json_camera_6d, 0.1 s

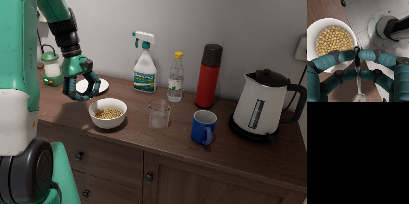R -225 -10 820, 18 91 36, -64 39 -66, 3, tips 18 -10 130, 18 9 131, -18 9 130, -18 -9 130. Camera 579, 4 -84 -54
{"arm": {"position": [-0.225, -0.010, 0.820], "rotation": [0.745, 0.111, -0.658, -0.641, 0.390, -0.661], "gripper": 0.003, "thumb": [0.018, -0.010, 0.130], "index": [0.018, 0.009, 0.131], "middle": [-0.018, 0.009, 0.130], "ring": [-0.018, -0.009, 0.130]}}

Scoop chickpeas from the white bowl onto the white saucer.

{"arm": {"position": [-0.182, -0.001, 0.796], "rotation": [0.624, 0.059, -0.780, -0.743, 0.357, -0.567], "gripper": 0.000, "thumb": [0.018, -0.008, 0.129], "index": [0.018, 0.003, 0.127], "middle": [-0.018, 0.005, 0.128], "ring": [-0.018, -0.005, 0.128]}}
